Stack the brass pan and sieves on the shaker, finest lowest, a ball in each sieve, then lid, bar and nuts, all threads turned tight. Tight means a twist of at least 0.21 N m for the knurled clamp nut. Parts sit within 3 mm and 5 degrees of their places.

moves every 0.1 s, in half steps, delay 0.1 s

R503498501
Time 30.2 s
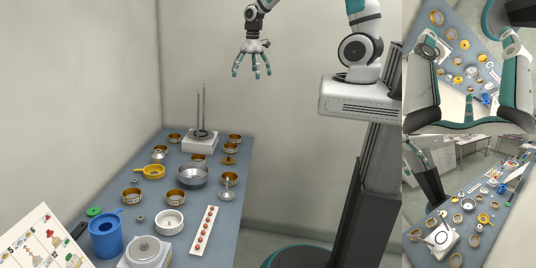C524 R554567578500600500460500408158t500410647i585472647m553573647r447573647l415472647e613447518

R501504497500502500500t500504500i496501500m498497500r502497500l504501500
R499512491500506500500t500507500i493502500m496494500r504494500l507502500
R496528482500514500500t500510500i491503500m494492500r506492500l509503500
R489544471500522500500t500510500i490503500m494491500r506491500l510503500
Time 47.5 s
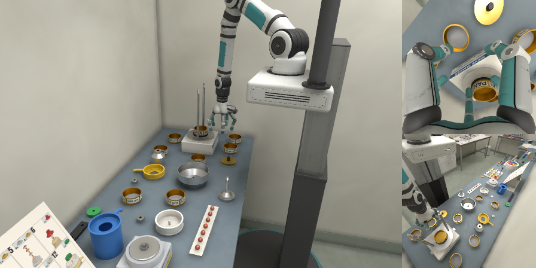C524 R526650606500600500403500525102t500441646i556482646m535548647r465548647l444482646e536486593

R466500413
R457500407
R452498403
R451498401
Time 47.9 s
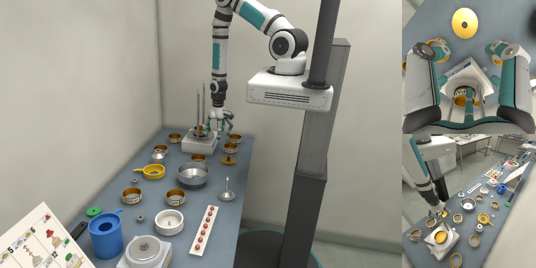C524 R519650589500600500403500525102t500441646i556482646m535548647r465548647l444482646e527486585

R451498401
R451500401
R450500402
R451500404
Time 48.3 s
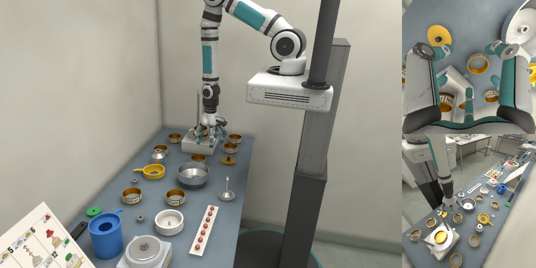C524 R506650564500600500403500525102t500441646i556482646m535548647r465548647l444482646e511486562

R451498404
R452498403
R452500403
R452500403
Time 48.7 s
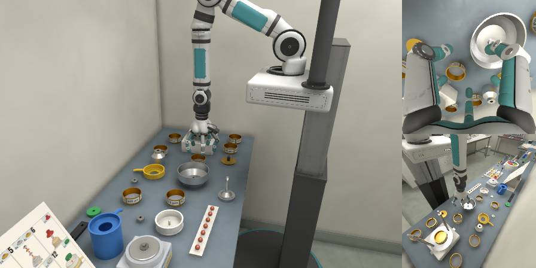C524 R496651543500600500403500525102t500441646i556482646m535548647r465548647l444482646e504486542

R451500404
R453498407
R453498411
R457500418
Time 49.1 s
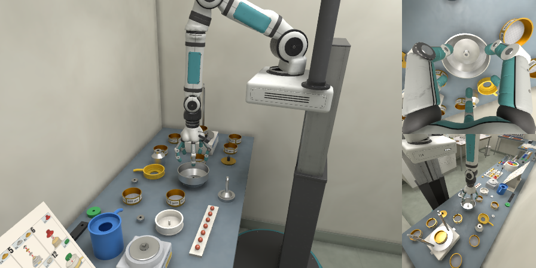C524 R485651522500600500403500525102t500441646i556482646m535548647r465548647l444482646e503488524

R464504426
R466506429
R466510429
R467520431
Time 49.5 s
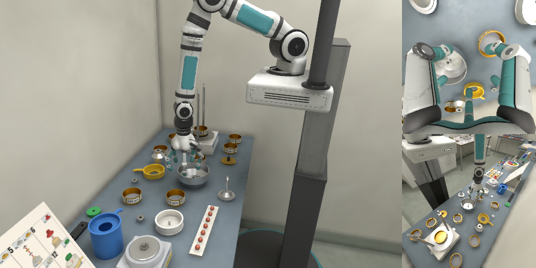C524 R478652508500600500403500525102t500441646i556482646m535548647r465548647l444482646e503490515

R469530434
R475542447
R482552462
R492546479
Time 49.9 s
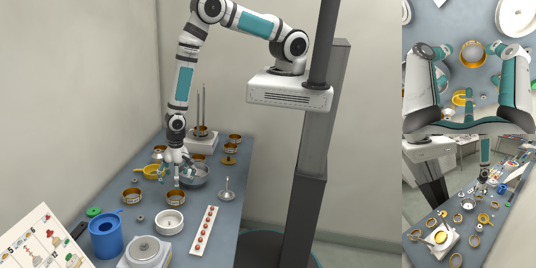C524 R471660495500600500403500525102t500441646i556482646m535548647r465548647l444482646e501499505

R499532494
R503514501
hold
hold
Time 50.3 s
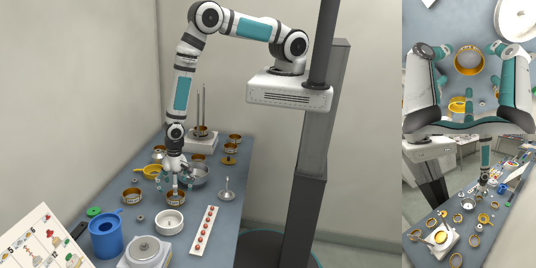C524 R471666493500600500403500525102t500441646i556482646m535548647r465548647l444482646e499506503

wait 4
R502498503
hold
hold
hold
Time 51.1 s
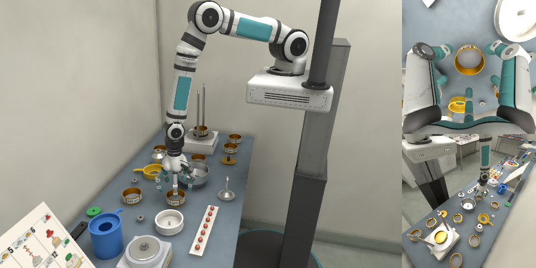C524 R471666494500600500403500525102t500441646i556482646m535548647r465548647l444482646e499506503

R503508501t500504500i496501500m498497500r502497500l504501500
R501522502t500505500i495501500m497496500r503496500l505501500
R499542503t500505500
R498552501t500505500i495502500m497496500r503496500l505502500
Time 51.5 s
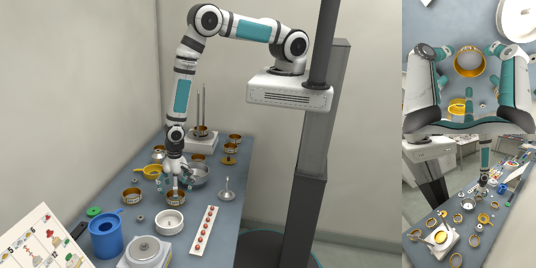C524 R470672494500600500403500525095t500445646i553483646m533545647r468545647l448483646e498511503

R501546502t500505500i495502500m497496500r503496500l505502500
R501530502501500502500t500505500i495502500m497496500r503496500
R501514502t500505500i495501500m497496500r503496500l505501500
Rt500505500i496501500m497496500r503496500l505501500
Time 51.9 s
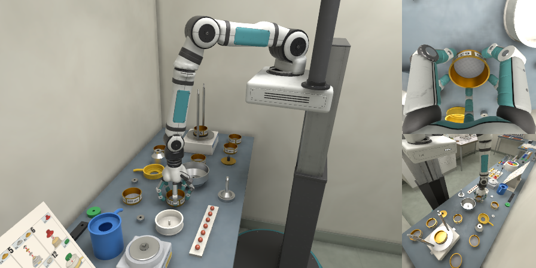C524 R470679494500600500403500525085t500450646i548485646m530541647r470541647l452484646e497518503

Rt500504500i496501500m497496500r503496500l505501500
Rt500505500i496502500m497496500r503496500l504502500
Rt500505500i496502500m497496500r503495500l504502500
Rt500501500i499500500m499499500r501499500l501501500
Rt500504499i493502499m496494498r504494498l507502499
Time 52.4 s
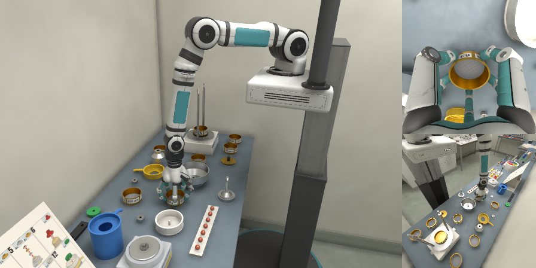C524 R470679494500600500403500525076t500455647i545486647m527538647r473538647l457486647e497518503

R503498501t500508498i487503497m492488496r508489496l512504497
Rt500512497i484505495m490485495r510486495l516505495
Rm490487496
R503496501i485505496
R503484501m491487496
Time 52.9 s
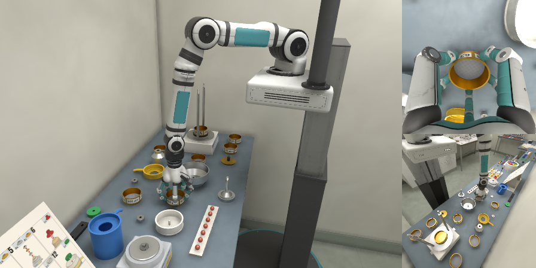C524 R470679494500600500403500525074t500455647i543486646m526537646r474536646l458486646e497518503

R502470503
R504444507
R508422514
R516406526
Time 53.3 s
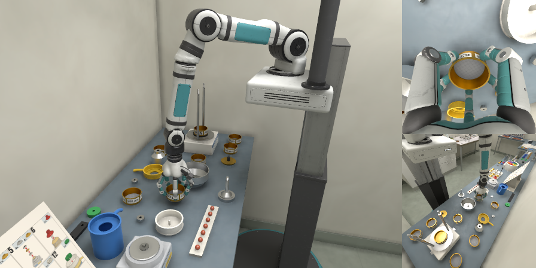C524 R471668495499600500403499525074t500455646i543486646m527537646r474536646l458486646e499508504

R523404542
R533414562
R540432577
R547452589
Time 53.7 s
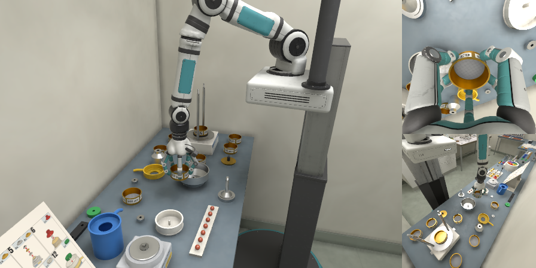C524 R477650507499600500403499525074t500455646i543486646m527537646r474536646l458486646e504489513

R550468594
R552484597
R551492600
R552496602
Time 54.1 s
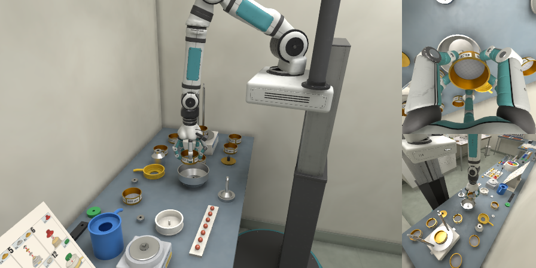C524 R487646528500600500403499525074t500455646i543486646m527537646r474536646l458486646e505483529

R552496602
R551496600
R551496600
R550496601
